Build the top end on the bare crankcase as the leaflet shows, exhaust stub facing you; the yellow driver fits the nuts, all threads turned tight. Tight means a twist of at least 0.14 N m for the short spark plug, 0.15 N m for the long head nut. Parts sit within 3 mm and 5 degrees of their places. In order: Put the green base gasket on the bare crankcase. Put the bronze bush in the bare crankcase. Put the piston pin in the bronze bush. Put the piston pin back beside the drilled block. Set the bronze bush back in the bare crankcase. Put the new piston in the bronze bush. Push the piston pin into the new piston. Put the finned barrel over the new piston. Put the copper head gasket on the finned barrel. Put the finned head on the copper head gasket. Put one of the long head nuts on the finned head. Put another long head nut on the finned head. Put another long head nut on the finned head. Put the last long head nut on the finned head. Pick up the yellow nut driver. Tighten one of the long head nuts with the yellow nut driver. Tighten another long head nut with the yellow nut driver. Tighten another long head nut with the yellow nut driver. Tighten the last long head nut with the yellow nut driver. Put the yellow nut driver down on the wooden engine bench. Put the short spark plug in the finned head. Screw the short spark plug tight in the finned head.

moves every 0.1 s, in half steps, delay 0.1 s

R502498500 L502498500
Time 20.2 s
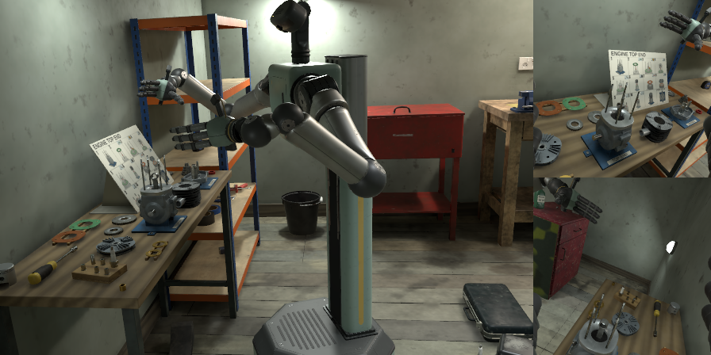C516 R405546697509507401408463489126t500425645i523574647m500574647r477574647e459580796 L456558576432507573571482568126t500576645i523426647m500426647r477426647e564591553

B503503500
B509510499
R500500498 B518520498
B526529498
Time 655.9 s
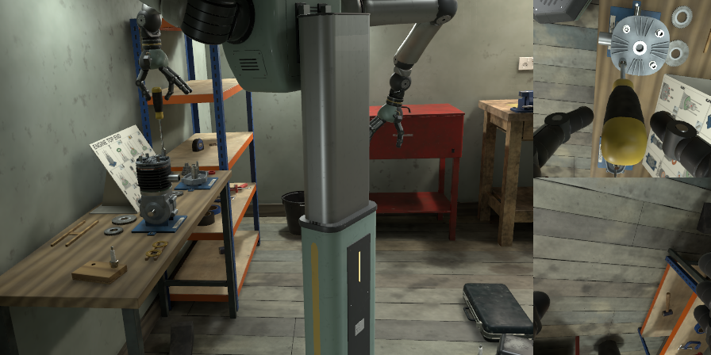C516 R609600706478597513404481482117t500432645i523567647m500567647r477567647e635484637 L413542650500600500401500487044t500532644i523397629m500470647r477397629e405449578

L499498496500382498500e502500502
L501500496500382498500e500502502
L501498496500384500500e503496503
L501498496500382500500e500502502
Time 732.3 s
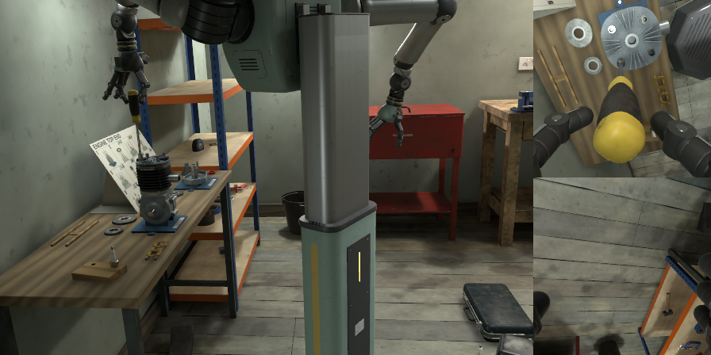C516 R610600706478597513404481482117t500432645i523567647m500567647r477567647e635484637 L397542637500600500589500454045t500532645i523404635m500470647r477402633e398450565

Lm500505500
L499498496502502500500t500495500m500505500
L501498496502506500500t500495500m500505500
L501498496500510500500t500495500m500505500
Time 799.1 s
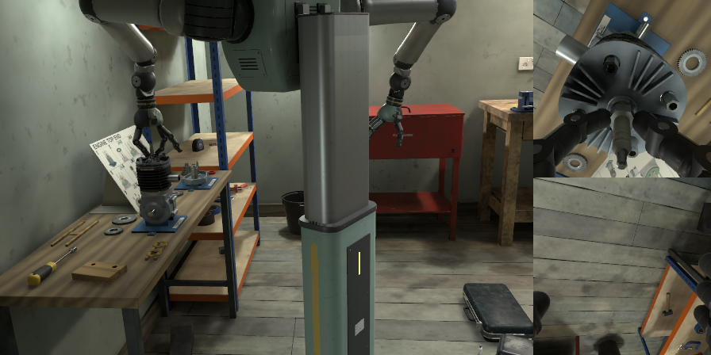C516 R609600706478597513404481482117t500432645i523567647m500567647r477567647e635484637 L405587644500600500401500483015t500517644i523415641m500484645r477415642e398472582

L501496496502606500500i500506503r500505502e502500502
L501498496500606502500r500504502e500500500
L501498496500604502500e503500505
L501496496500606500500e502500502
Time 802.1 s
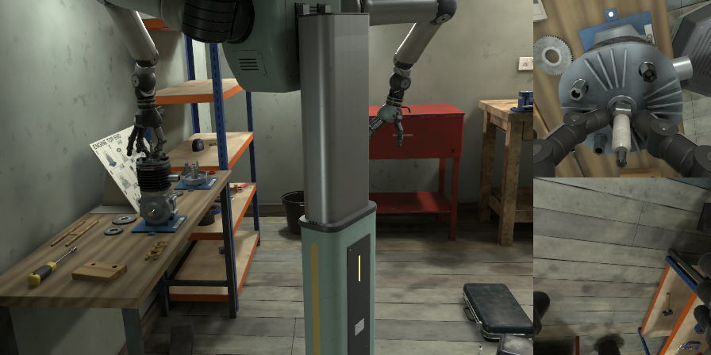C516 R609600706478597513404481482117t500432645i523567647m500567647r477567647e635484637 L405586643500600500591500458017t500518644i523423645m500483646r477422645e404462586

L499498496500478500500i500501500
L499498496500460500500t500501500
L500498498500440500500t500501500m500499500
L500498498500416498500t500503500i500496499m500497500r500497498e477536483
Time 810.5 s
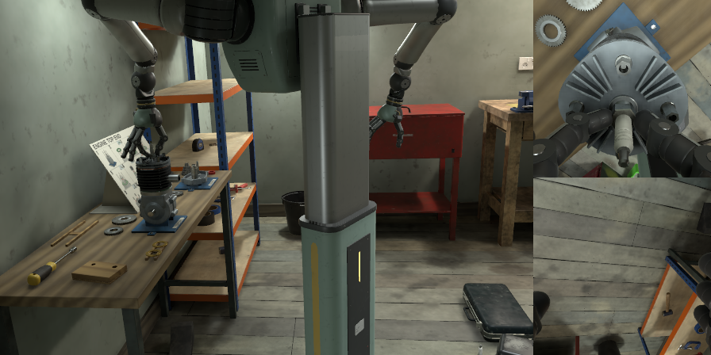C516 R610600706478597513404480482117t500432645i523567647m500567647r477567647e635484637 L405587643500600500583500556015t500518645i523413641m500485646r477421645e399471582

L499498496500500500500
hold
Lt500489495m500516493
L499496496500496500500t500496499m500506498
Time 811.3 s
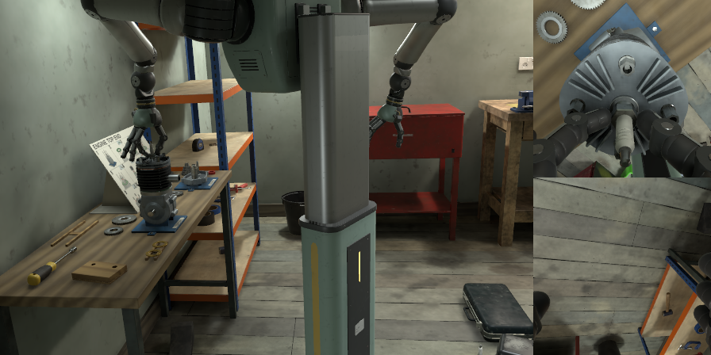C516 R610600706478597513404481482117t500432645i523567647m500567647r477567647e635484637 L405586643500600500576500565019t500521645i523413641m500484646r477422645e398472581

L500498498500442500500t500502500m500497500
L500498498500416500500t500506500i500495497m500494500r500492496
L499498496502396500500t500506500i500492494m500494500r500484491
L499498496502388500500i500489492r500483490
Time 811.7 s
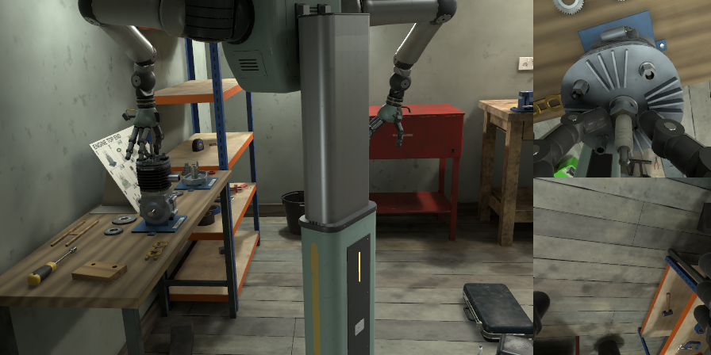C516 R609600706478597513404481482117t500432645i523567647m500567647r477567647e635484637 L405586643500600500526500597028t500525645i523409639m500479646r477415641e396477579

L501496496500388500500t500501500i500490492r500487492
L503496497500388500500t500499500i500492493r500491493
L502498498500386500500m500499500r500493494e495522497
L500498498500386500500i500496496
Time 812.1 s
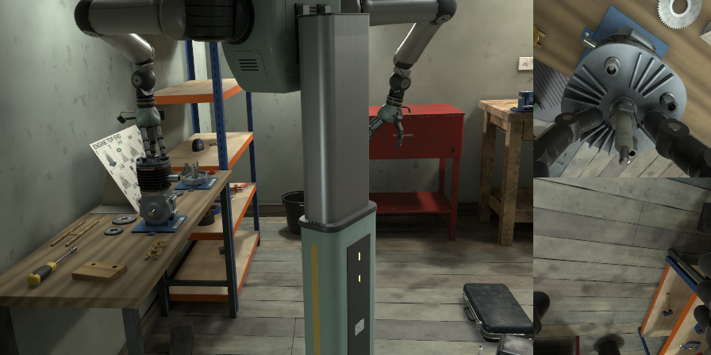C516 R609600706478597513404481482117t500432645i523567647m500567647r477567647e635484637 L405586643500600500445500583031t500526645i523402633m500477647r477401632e395483577

L498498498500386500500i500496496e498512500
L499500496500386500500e502504502
L500496498502386500500e502494502
L502496498502386500500e500498502
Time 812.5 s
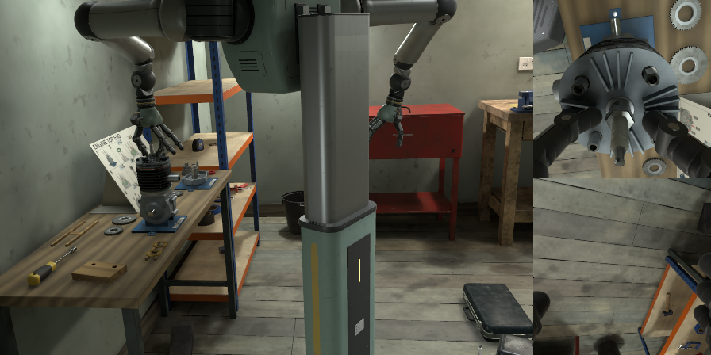C516 R609600706478597513404481482117t500432645i523567647m500567647r477567647e635484637 L405586644500600500401500512031t500525645i523402633m500476647r477398629e395484577

L501498496500394500500i500496496e500500502
L499498496500434498500i500494494r500499500
L500498498500476500500
L500498498500496500500
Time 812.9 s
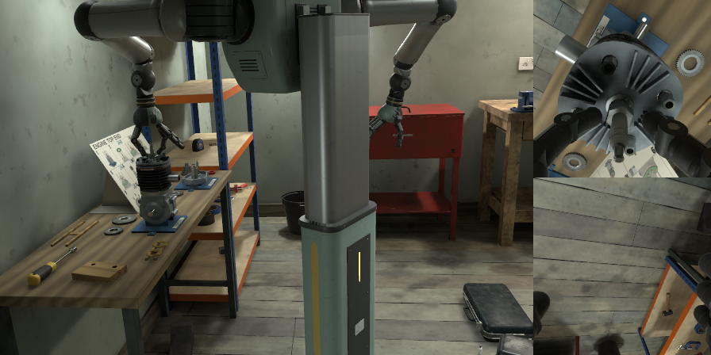C516 R609600706478597513404481482117t500432645i523567647m500567647r477567647e635484637 L405585644500600500408500462031t500525645i523401633m500476647r477397629e394484577

L501498496i500496496
L501498496t500498500m500502500
L501500496502512500500i500497497m500503499e502490502
L503504497502522500500t500493498i500498498m500511497r500502502
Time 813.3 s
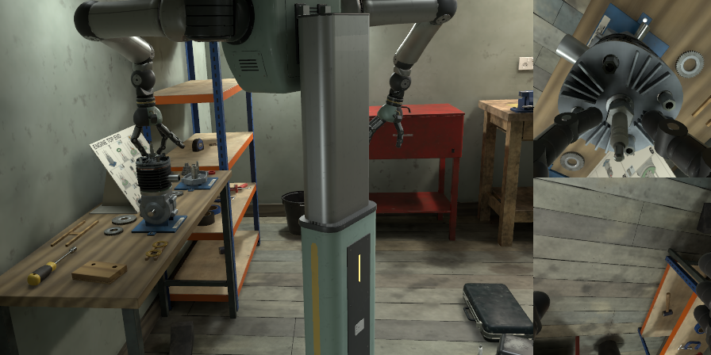C516 R610600706478597513404481482117t500432645i523567647m500567647r477567647e635484637 L405586643500600500406500465029t500524645i523401633m500478646r477397629e394483577

L502506498500524500500t500499500i500496496m500501500r500501500
L503506497500522500500t500494498i500497498m500508498r500501501
L500502498502514500500t500501501i500493494m500497502r500499499
Li500496496r500497497
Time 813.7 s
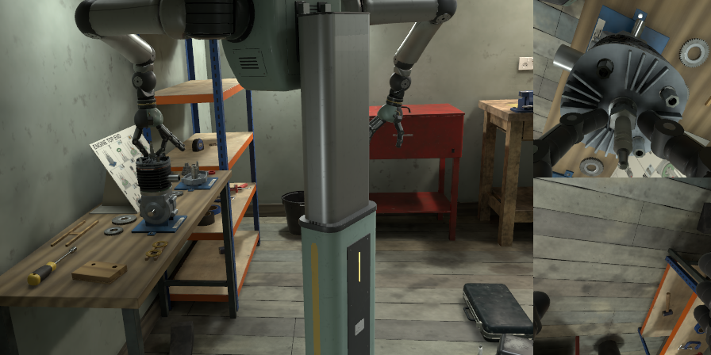C516 R610600706478597513404481482117t500432645i523567647m500567647r477567647e635484637 L406587644500600500402500480022t500521644i523400631m500482646r477400631e395483577

L499498496500502500500t500502501i500498498m500496502
Lm500498500
Lm500500499r500497497
Lt500498500m500504499r500498498
Lt500495500m500505500
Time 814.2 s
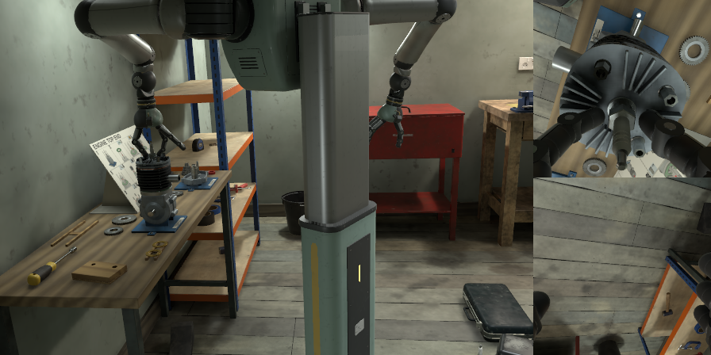C516 R610600706478597513404481482117t500432645i523567647m500567647r477567647e635484637 L405587644500600500402500481026t500523645i523398629m500479647r477400631e395483577

hold
Lt500498500m500499500
Lt500493497i500502502m500512495r500498498
Lt500486494i500506505m500524490r500501501
Lt500480491m500532484r500504503
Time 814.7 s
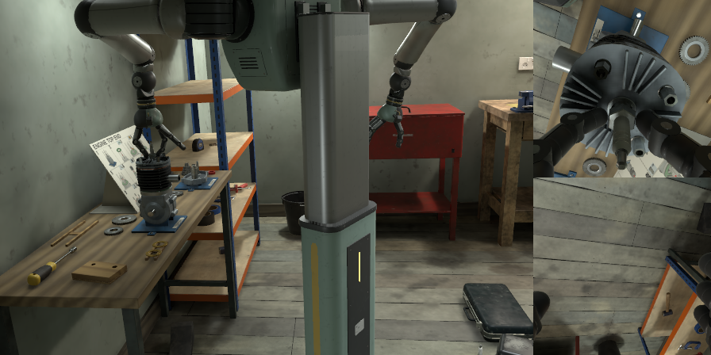C516 R609600706478597513404481482117t500432645i523567647m500567647r477567647e635484637 L405587644500600500402500481019t500519645i523398630m500482646r477401633e395483577

Li500506505m500530485r500506505
Lt500482493i500506505m500526488r500507505
Lt500489496i500507505m500517493r500507505
Lt500491497i500507505m500513495
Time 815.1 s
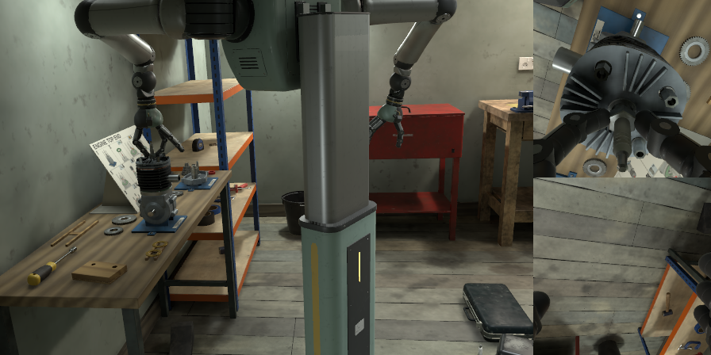C516 R610600706478597513404481482117t500432645i523567647m500567647r477567647e635484637 L406587643500600500402500481017t500518644i523405636m500484646r477408638e395483577

L500498498500506500500r500505503
L500498498500512500500t500491497i500505503m500514495
L500498498500516500500r500503502
L500498498500520500500r500503502
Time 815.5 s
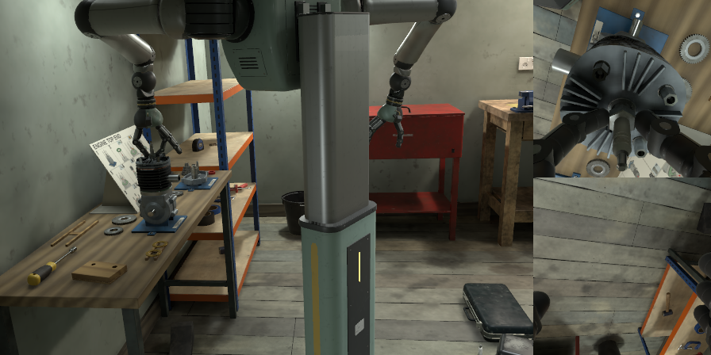C516 R609600706478597513404481482117t500432645i523567647m500567647r477567647e635484637 L405587643500600500401500486018t500519645i523413641m500483646r477414641e395482578

L500498498500524500500t500489496i500503502m500517493
L500498498502524500500t500487495i500503502m500520492r500501500
L502498500502524500500t500485494m500523490r500499499
L502498500500522500500t500483493i500501500m500525489r500500499
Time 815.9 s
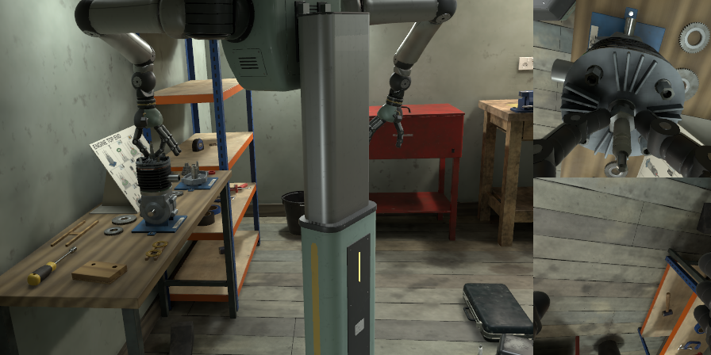C516 R609600706478597513404481482117t500432645i523567647m500567647r477567647e635484637 L405587643500600500400500504017t500519645i523416643m500484646r477416643e395481578

L500498500500522500500t500481492i500499499m500527487r500502501
L500498498500524500500t500480491i500500499m500528486r500504502
L500498498500524500500i500502501r500505502
L500498498500524500500i500504502
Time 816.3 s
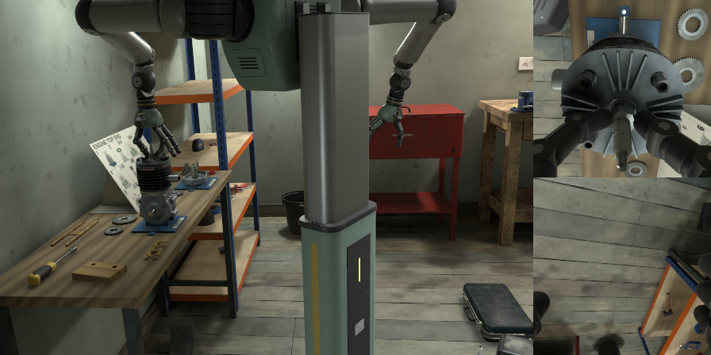C516 R610600706478597513404481482117t500432645i523567647m500567647r477567647e635484637 L405587643500600500402500521015t500518644i523417643m500485646r477418643e395480578

L500498498502524500500
L500498498502522500500i500503501r500502501
L500498498500516500500
L500498498500512500500
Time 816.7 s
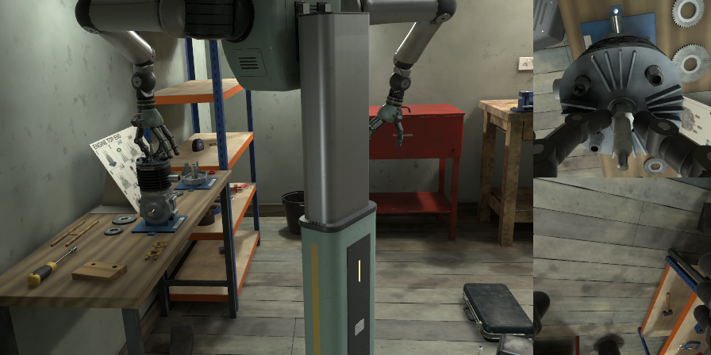C516 R609600706478597513404481482117t500432645i523567647m500567647r477567647e635484637 L405587644500600501407500536015t500517644i523421645m500485646r477422645e396479579

L500498498500510500500
L501498496500508500500
L501498496500508500500
L501498496500510500500
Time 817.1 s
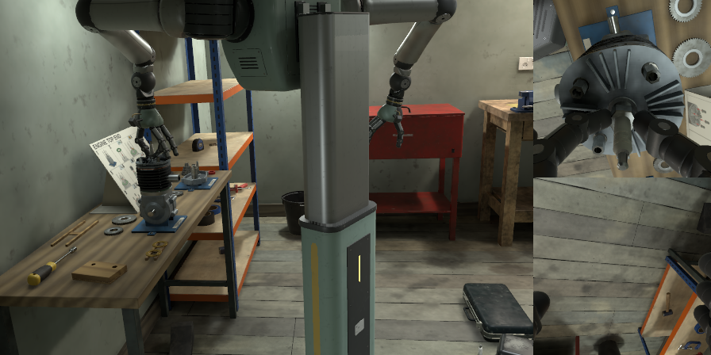C516 R609600706478597513404481482117t500432645i523567647m500567647r477567647e635484637 L405587644501600500409500542015t500517644i523421645m500485646r477423645e396479579

L501498496500500500500
hold
hold
hold
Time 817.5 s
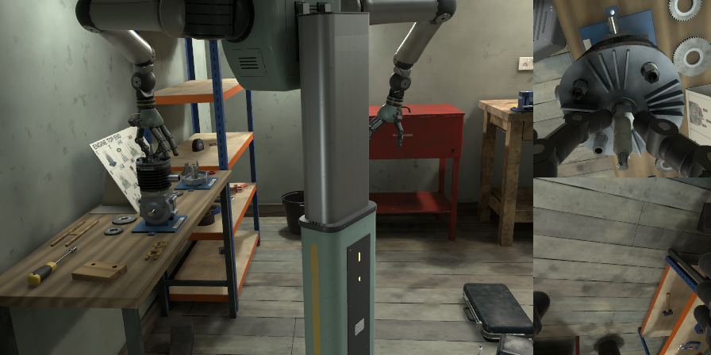C516 R609600706478597513404481482117t500432645i523567647m500567647r477567647e635484637 L405587644501600500409501542015t500517644i523421645m500485646r477423645e396479579

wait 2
Lt500477489i500501500m500533481
L501498496500506500500t500476488m500535480
L501498496500512500500t500475488m500536479
L500498498502516500500
L500498498502518500500
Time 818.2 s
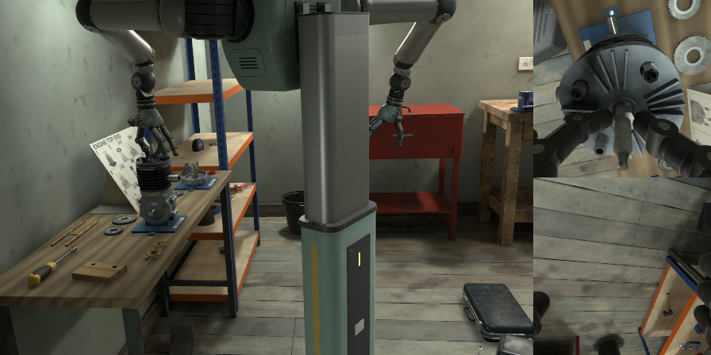C516 R609600706478597513404481482117t500432645i523567647m500567647r477567647e635484637 L405587644501600500412501547014t500517644i523423645m500486645r477423645e396479579

L501498496500516500500
L501498496500510500500
L500498498500496500500
hold
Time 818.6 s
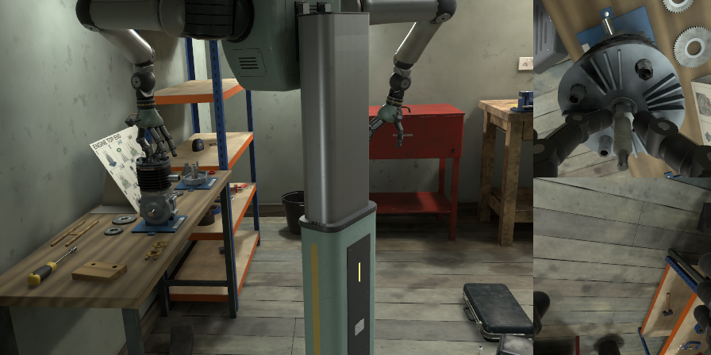C516 R609600706478597513404481482117t500432645i523567647m500567647r477567647e635484637 L405587644501600500416501554014t500517644i523423645m500485645r477423645e396478579

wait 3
Lt500484493m500523489
Lt500497499m500504499
Lt500501500m500500501
Lm500500499
Lt500501500m500500499
Lm500500499
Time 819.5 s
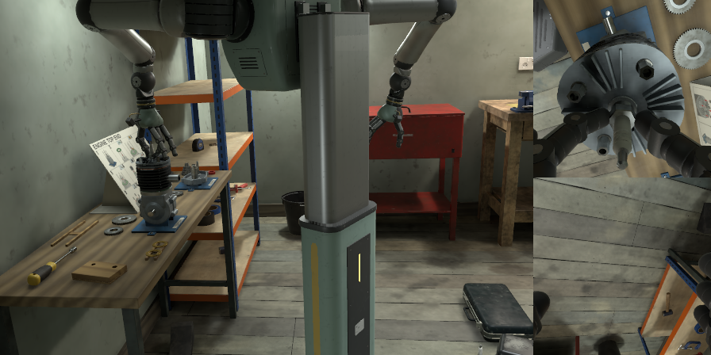C516 R610600706478597513404481482117t500432645i523567647m500567647r477567647e635484637 L405587644501600500414501552019t500520644i523423645m500483646r477423645e396478579

Lt500504500i500498499m500496500r500498499
Lt500509500i500489494m500491500r500488494
Lt500511500i500483491m500489500r500486492
Lt500507500i500485491m500492500r500484490
Li500486491r500487491
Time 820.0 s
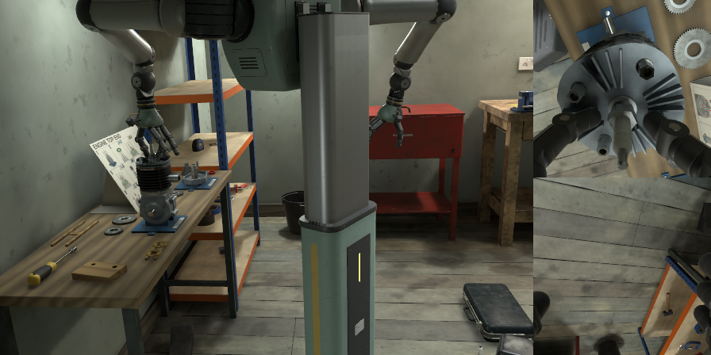C516 R609600706478597513404481482117t500432645i523567647m500567647r477567647e635484637 L406587644501600500414501552038t500528645i523408637m500473646r477410638e396478579

Li500491493r500490493
Li500493495m500500501r500493494
L501498496502496500500r500496496
L501498496500492500500i500497497
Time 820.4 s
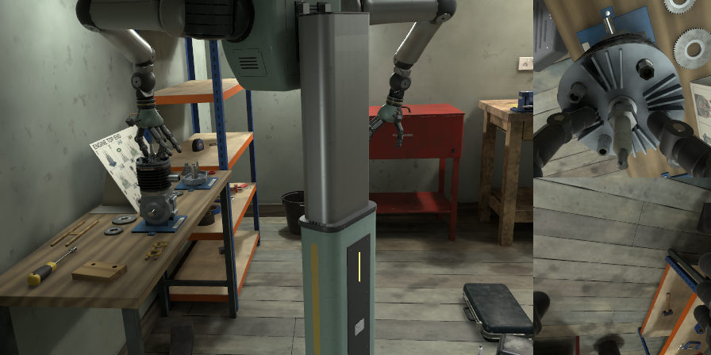C516 R610600706478597513404481482117t500432645i523567647m500567647r477567647e635484637 L405587644501600501414500551040t500529645i523399631m500472647r477399631e396479579

L501498496500490500500
L500498498500488500500i500499499
L498496498500488500500
L500488498500488500500
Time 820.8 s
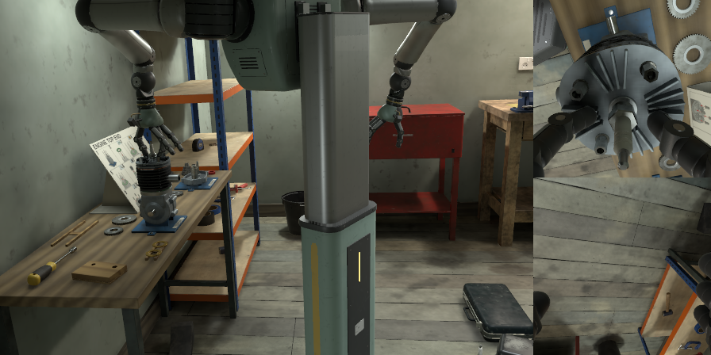C516 R610600706478597513404481482117t500432645i523567647m500567647r477567647e635484637 L405587644501600500410501543040t500529645i523397629m500472647r477398629e395479578

L501470496500492500500
L501450496500496500500
L501434496
L498436481507500497500
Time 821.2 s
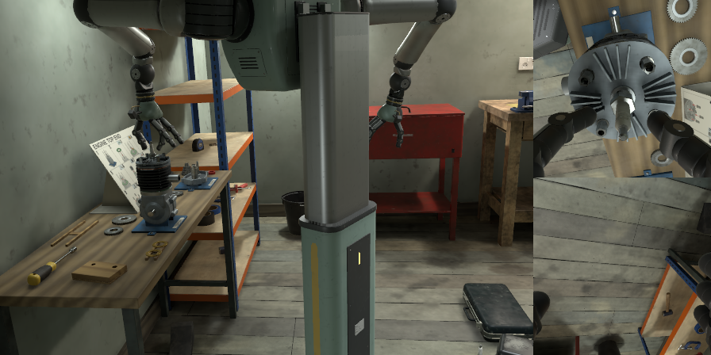C516 R609600706478597513404481482117t500432645i523567647m500567647r477567647e635484637 L406577644501600501408500539040t500529645i523397629m500472647r477398629e395474577

L494460445518500492500
L491484412530500486500e447504345
L489500395536500484500e455520314
L489508391538500484500
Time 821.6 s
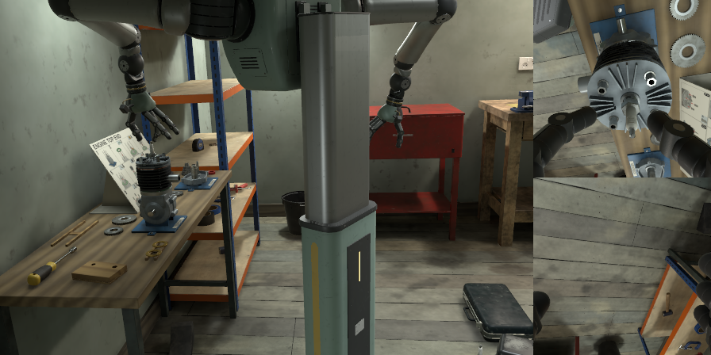C516 R609600706478597513404480482117t500432645i523567647m500567647r477567647e635483637 L404572629509598520408500539040t500529645i523397629m500472647r477398629e386474546

L491512392538500484500
L495510394538500484500
L494510396538500484500
L493510402536500485500
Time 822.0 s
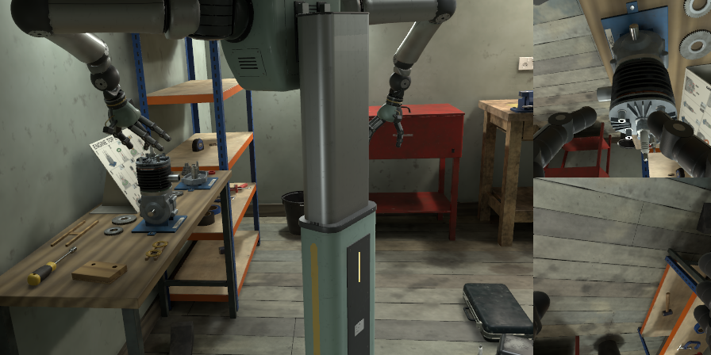C516 R609600706478597513404480482117t500432645i523567647m500567647r477567647e635484637 L403574607520586547408500539040t500529645i523397629m500472647r477398629e391484503

L495510421529500488500
L495506448520500492500
L497504475509500496500
hold
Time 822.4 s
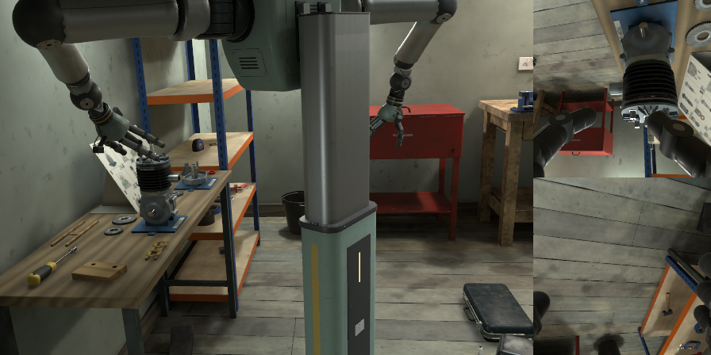C516 R610600705478597514404481482117t500432645i523567647m500567647r477567647e635484637 L403575595524576560408499539040t500529645i523397629m500472647r477398629e401488485

hold
hold
L500498498
hold
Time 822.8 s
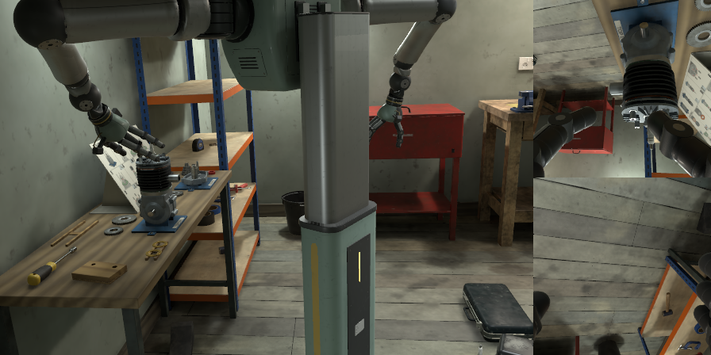C516 R609600706478597513404481482117t500432645i523567647m500567647r477567647e635484637 L403575595524576560408499539040t500529645i523397629m500472647r477398629e401488485

hold
hold
hold
hold
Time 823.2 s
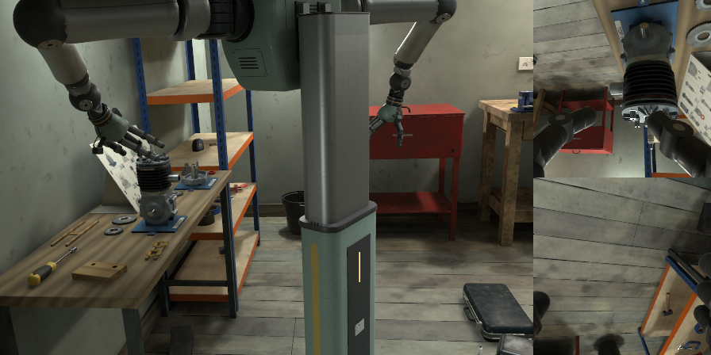C516 R609600706478597513404481482117t500432645i523567647m500567647r477567647e635484637 L403575595524576560408499539040t500529645i523397629m500472647r477398629e401488485

hold
hold
hold
hold
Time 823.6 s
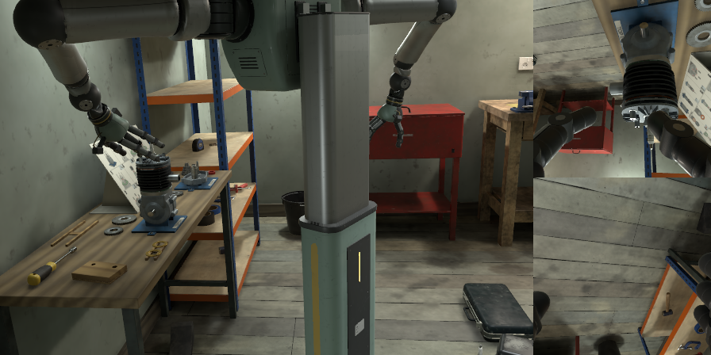C516 R609600706478597513404481482117t500432645i523567647m500567647r477567647e635484637 L403575595524576560408499539040t500529645i523397629m500472647r477398629e401488485

hold
hold
hold
hold
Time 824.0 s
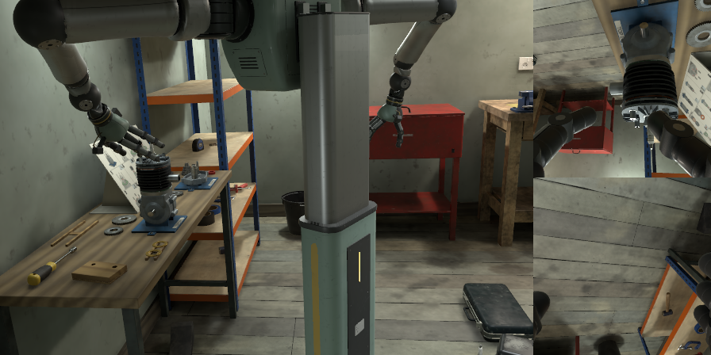C516 R609600706478597513404481482117t500432645i523567647m500567647r477567647e635484637 L403575595524576560408499539040t500529645i523397629m500472647r477398629e401488485

done
